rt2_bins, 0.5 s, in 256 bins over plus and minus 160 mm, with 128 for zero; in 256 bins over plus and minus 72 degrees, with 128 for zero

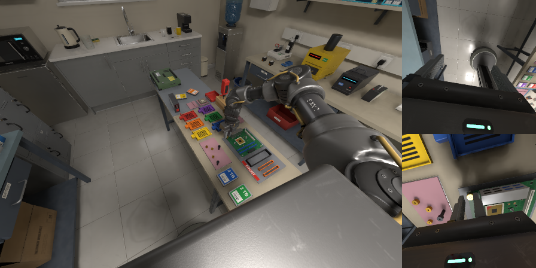R 556 -393 45, 0 0 -100, 13 -99 0, 20. L 477 416 438, 0 0 -100, 0 -100 0, 110. Base. Camera 121 -30 705, 59 -25 -77, -39 -92 0

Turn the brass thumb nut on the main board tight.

0 128 127 125 128 128 234 209 128 128 128 128 128 128 0 128 128 128
